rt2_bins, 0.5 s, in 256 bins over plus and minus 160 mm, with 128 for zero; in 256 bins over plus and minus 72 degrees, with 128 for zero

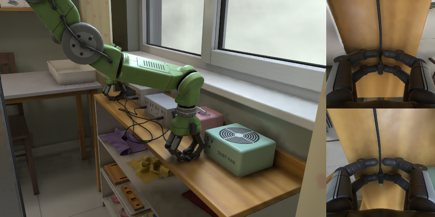R 417 -266 -3, 0 0 -100, 100 -8 0, 7, tips 18 -12 131, 18 11 131, -18 13 131, -18 -13 131. L 428 423 -2, 0 0 -100, -100 6 0, 6, tips 18 11 131, 18 -11 131, -18 -12 131, -18 13 131. Base. Camera -24 -915 436, 46 83 -33, 88 -48 1

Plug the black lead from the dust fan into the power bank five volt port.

0 128 128 128 128 128 128 255 128 133 128 128 123 128 128 130 128 128 126 128 128 128 128 128 128 128 255 128 123 128 128 134 128 128 126 128 128 130 128 128 128 128
